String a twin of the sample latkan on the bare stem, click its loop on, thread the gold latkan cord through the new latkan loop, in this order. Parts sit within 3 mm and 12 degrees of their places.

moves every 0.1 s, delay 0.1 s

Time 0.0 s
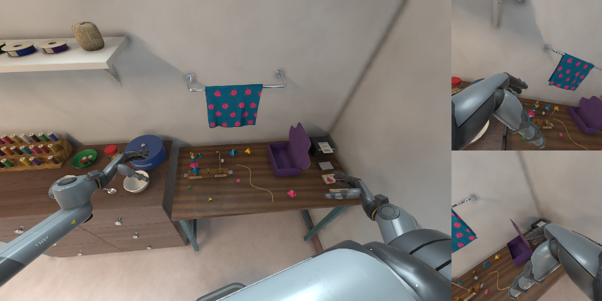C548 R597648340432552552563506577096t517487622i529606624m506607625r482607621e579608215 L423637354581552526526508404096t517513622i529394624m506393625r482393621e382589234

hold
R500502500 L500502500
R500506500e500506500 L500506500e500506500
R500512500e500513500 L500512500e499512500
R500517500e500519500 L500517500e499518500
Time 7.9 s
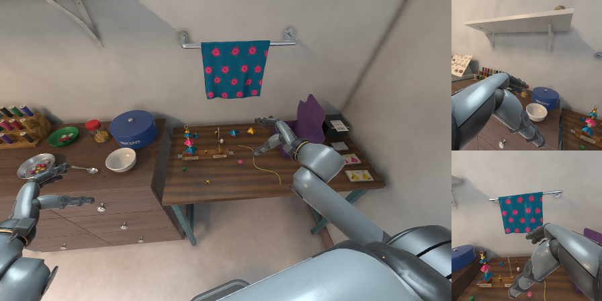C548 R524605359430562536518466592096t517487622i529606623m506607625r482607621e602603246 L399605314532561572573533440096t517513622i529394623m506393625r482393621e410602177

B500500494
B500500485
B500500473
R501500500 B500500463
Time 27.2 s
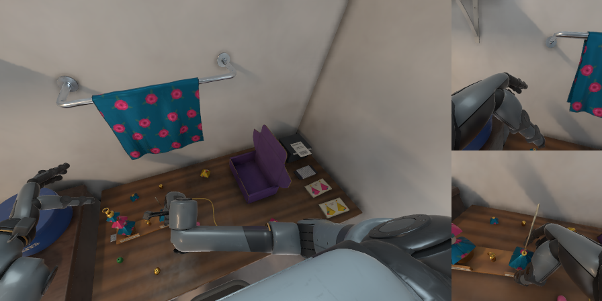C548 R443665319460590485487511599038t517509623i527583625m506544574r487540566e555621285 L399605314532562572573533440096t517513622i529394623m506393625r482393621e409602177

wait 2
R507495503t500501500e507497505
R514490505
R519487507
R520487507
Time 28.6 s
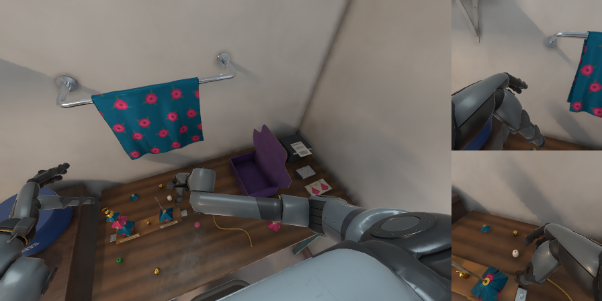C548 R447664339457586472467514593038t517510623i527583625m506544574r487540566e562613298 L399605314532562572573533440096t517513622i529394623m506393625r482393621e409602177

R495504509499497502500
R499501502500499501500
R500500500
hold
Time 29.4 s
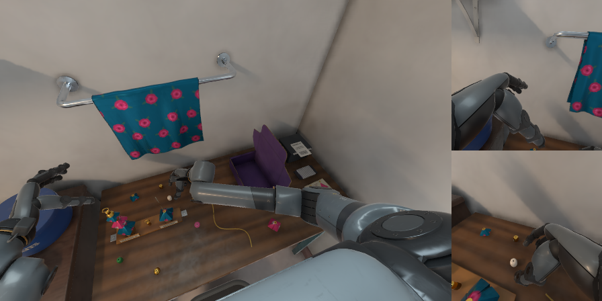C548 R444667344456584468461514591037t517510623i527583625m506544574r487540566e558611302 L399605314532562572573533440096t517513622i529394623m506393625r482393621e409602177

R492510494t500504500i500496500m500500499
R493512495t500499500i500498500m500500501
R496513497t500503500i500495500
R498511498t500504500m500500501
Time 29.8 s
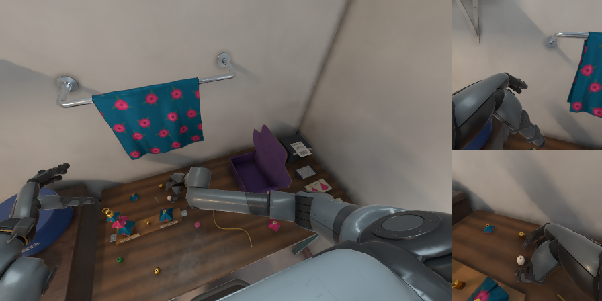C548 R440672341456584468461514591030t517514623i526577625m506544574r487540566e554613300 L399605314532562572573533440096t517513622i529394623m506393625r482393621e409602177

R499508499t500505500
R500505499t500504500i500498500
Rt499500500
Rt500503500i500495499m500500499
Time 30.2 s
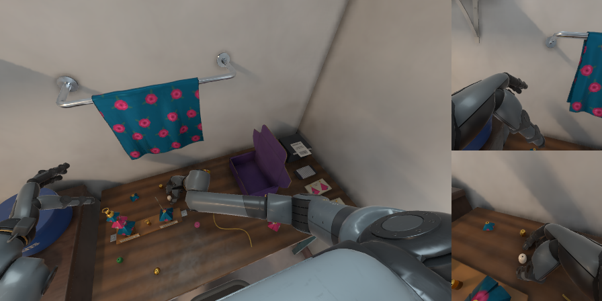C548 R439675341455584469461513591023t517518623i526572625m506544575r487540566e552614299 L399605314532562572573533440096t517513622i529394623m506393625r482393621e409602177

Rt500508499i499491498m500500497r500500497
Rt501510499i499489498
Rt500508499m500500497r500500497
R501502499t500496501i501508502m500500502r500500503
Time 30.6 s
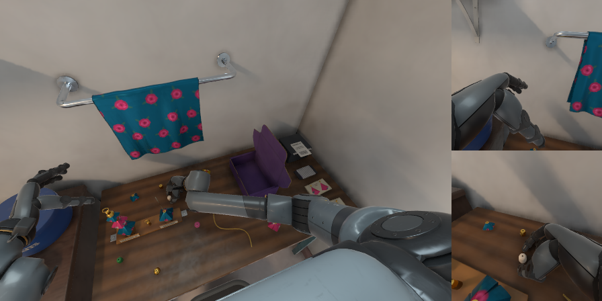C548 R439675341455584469461513591016t517523623i525567624m506544573r487540565e553614299 L399605314532562572573533440096t517513622i529394623m506393625r482393621e409602177

Ri501512502
Rt499498501i500505502
R501502500t500505500i500499501
R501502500t500507500i500498501
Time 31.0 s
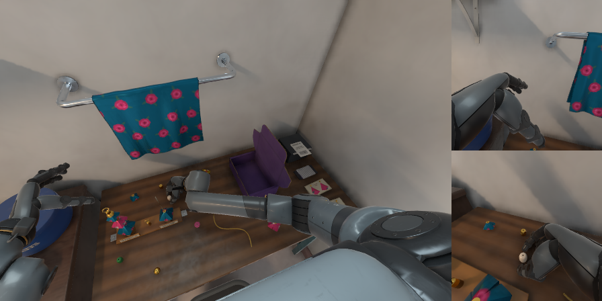C548 R439675341455584469461513591017t517522624i525567624m506544575r487540567e552614299 L399605314532562572573533440096t517513622i529394623m506393625r482393621e409602177

R501502499t500506500i500496500
R501501498t500505500i500495500
Rt500504500
Rt500504500i500495500
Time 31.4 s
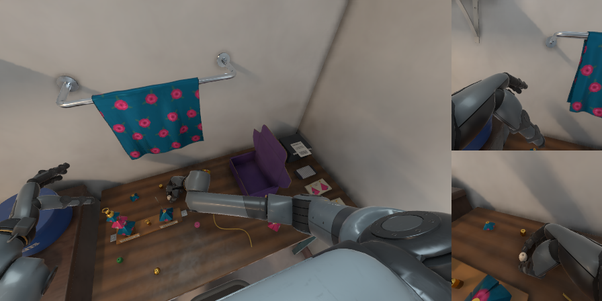C548 R440675340455584469461513591008t517530624i525564625m506544575r487540567e553614299 L399605314532562572573533440096t517513622i529394623m506393625r482393621e409602177

R501502499t500500499i500499500
Rt500504499i499495499m500500499r500500499
Rt501508498i499492497m500500497r500500497
Rt501510497i499489496
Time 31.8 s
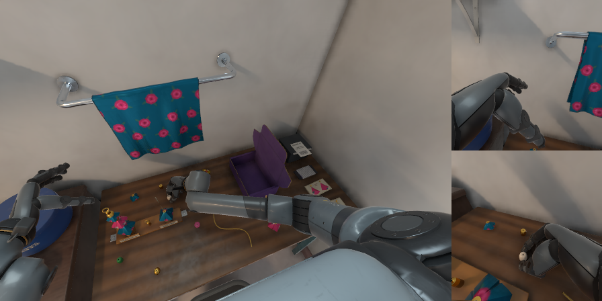C548 R440675340455584469461513591005t517531623i525562625m506544575r487540567e553614298 L399605314532562572573533440096t517513622i529394623m506393625r482393621e409602177

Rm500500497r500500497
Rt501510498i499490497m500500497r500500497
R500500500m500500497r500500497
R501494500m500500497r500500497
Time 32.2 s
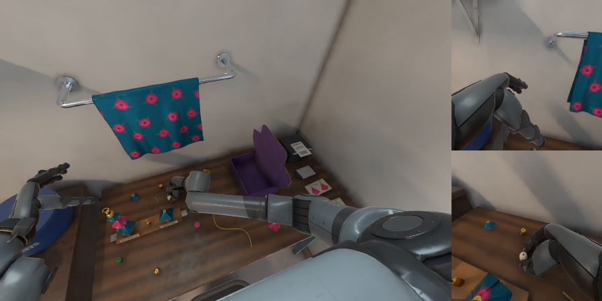C548 R440675340456584469461513591003t517533623i525561625m506544571r487540564e553614299 L399605314532562572573533440096t517513622i529394623m506393625r482393621e409602177

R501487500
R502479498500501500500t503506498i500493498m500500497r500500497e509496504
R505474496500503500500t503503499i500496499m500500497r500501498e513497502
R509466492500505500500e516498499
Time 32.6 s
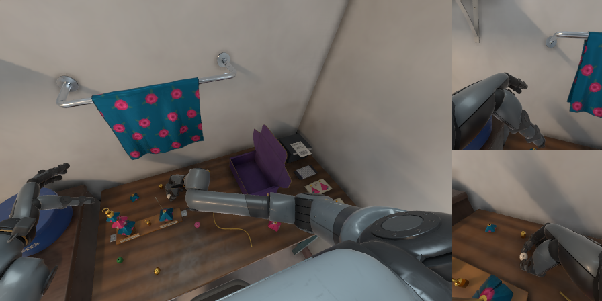C548 R440670340456584469461514591003t515533624i525560625m506544568r487540560e555613299 L399605314532562572573533440096t517513622i529394623m506393625r482393621e409602177

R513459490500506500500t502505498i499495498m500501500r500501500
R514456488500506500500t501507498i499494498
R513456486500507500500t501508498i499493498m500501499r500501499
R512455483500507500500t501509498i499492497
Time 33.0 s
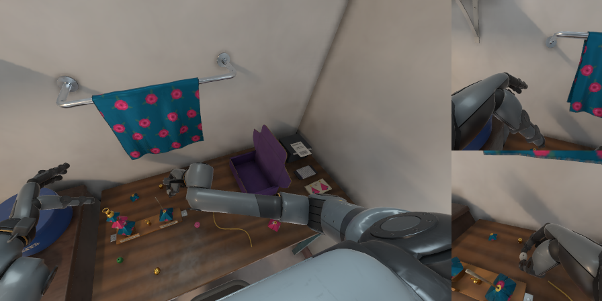C548 R445653336453584473469513594004t517532623i525560625m506545566r487542559e563613298 L399605314532562572573533440096t517513622i529394623m506393625r482393621e409602177

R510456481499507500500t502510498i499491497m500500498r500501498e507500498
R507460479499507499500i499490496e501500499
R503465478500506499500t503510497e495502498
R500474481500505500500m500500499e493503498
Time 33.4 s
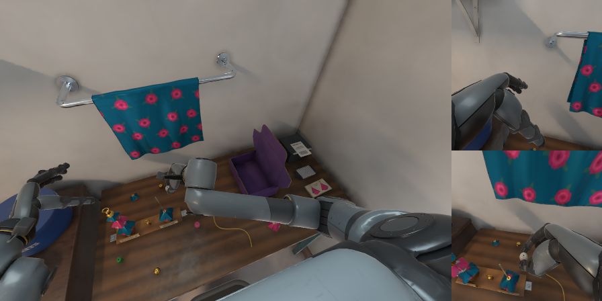C548 R450635328450584478480514597004t516533624i525560625m506545564r486543557e566613296 L399605314532562572573533440096t517513622i529394623m506393625r482393621e409602177

R498483486500503500500
R498492493
Rt502507498i499494498
R500500500t502504499i499497499m500500501r500500501
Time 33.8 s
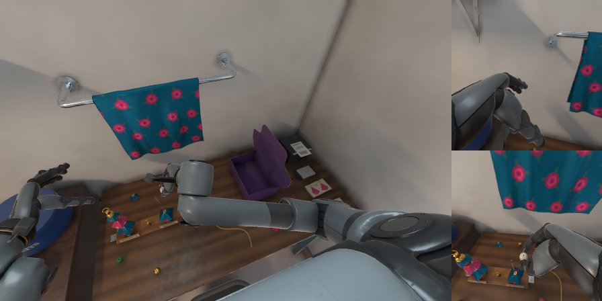C548 R450627322449584481485513598004t516533623i525560624m506545563r486543557e563614296 L399605314532562572573533440096t517513622i529394623m506393625r482393621e409602177

Rm500500502r500499502
Rm500499503
Rm500499503r500499502
hold
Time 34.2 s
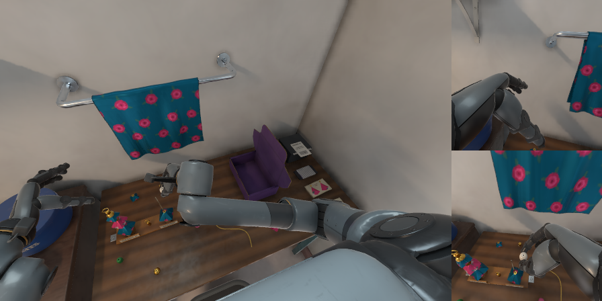C548 R450627322449584481485514598004t517532623i525561625m506545565r487542558e563614295 L399605314532562572573533440096t517513622i529394623m506393625r482393621e409602177

hold
R493500497
R486500494
R483501493
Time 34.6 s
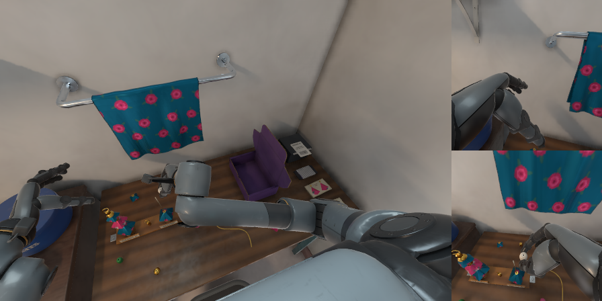C548 R449627322449584481485514598004t517532623i525561625m506544567r487542559e562614296 L399605314532562572573533440096t517513622i529394623m506393625r482393621e409602177

R485502493
R491504496
R498506498
R501508499
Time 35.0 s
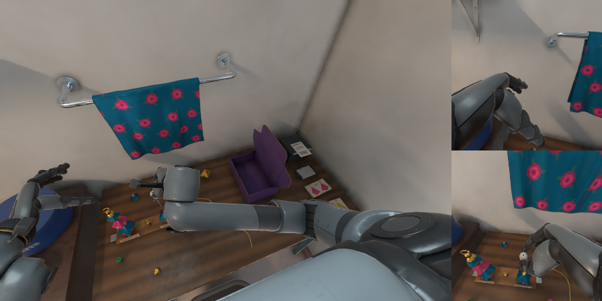C548 R443628319449584481485513598004t517532623i525561625m506544567r487542559e557615296 L399605314532562572573533440096t517513622i529394623m506393625r482393621e409602177

R501508500
R500508500
R500507500
R500504500
